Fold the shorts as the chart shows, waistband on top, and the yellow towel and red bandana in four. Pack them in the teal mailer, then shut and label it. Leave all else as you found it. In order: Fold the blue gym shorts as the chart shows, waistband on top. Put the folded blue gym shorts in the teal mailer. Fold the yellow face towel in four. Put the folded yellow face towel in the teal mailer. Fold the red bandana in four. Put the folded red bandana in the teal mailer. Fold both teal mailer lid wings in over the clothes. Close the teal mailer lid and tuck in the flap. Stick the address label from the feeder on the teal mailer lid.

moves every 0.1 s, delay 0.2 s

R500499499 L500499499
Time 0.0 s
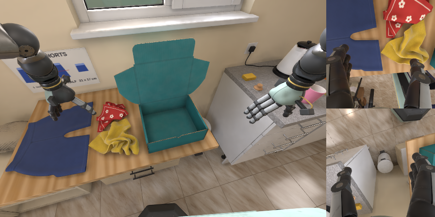C548 R602600335500600499400500495126t500425645i523574647m500574647r477574647e621499268 L403608345500600499600500506126t500576645i523426647m500426647r477426647e376509281

hold
R501499498
R502499497
R503498496501501501500
R504498496
R506499495501501501500
R507499494501501502500
R507499492501501502500e505503490
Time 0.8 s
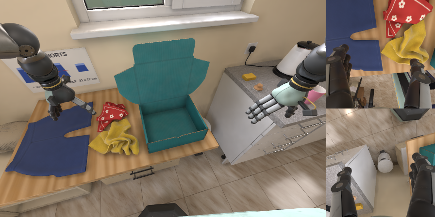C548 R603600334500600500400500496126t500425645i523574647m500574647r477574647e623499266 L403608345500600499600500506126t500576645i523426647m500426647r477426647e376509281

R507499492502502502500e506503489
R507500491502502503500e507505488
R507501490502501504500
R506502490502501504500
R505502490501501504500
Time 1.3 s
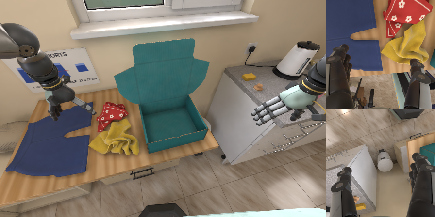C548 R607600330495600503400495498126t500425645i523574647m500574647r477574647e627502259 L403608345500600499600500506126t500576645i523426647m500426647r477426647e376509281

R504504490501500505500
R501506490502500505500
R498507490502499506500
R496508490502499507500e512521486
R493508491503498507500e512524487
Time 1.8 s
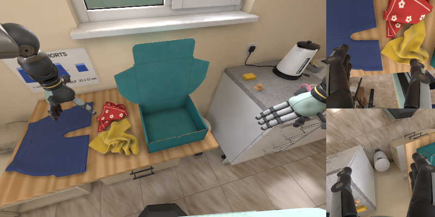C548 R609602326486599506401486499126t500425645i523574647m500574647r477574647e632509250 L403608345500600499600500506126t500576645i523426647m500426647r477426647e376509281

R490509492503497507500e510524490
R486510493502496507500e510526493
R482511495502495508500e510528496
R479510496503494508500e508528498
R475510497503493508500e508529500
